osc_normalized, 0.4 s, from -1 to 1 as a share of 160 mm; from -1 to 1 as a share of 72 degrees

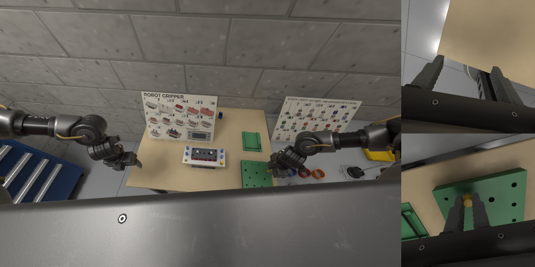R 295 -391 57, 0 0 -100, -99 15 0, 14. L 336 317 151, 0 0 -100, 0 -100 0, 76. Base. Camera 118 -4 794, 51 -3 -86, -6 -100 0

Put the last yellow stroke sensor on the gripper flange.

[0.006, 0.035, 0.221, 0.000, 0.000, 0.000, 1.00, 0.000, 0.000, 0.000, 0.000, 0.000, 0.000, -0.38, 0.000, 0.000, 0.000]
